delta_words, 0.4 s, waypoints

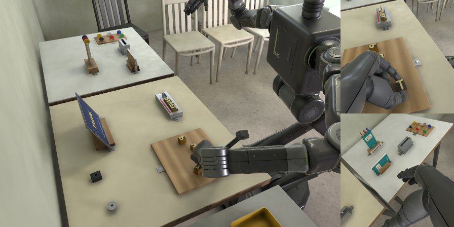R 123 404 1281, -31 66 -68, -77 25 59, 96, tips 15 -12 123, 21 106 124, 4 106 125, -13 107 122, -28 104 102. L 147 658 565, 41 88 25, 51 0 -86, 12, tips 15 -27 125, 15 -65 126, 7 -43 74, -10 -40 66, -21 -39 59. Base. Camera 694, 0 63 78, 100 0 0

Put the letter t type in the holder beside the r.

R right 0 tipaway 0 L up 6 close 12t501487496i502513496m500500495r500500495l501499496 B500500500
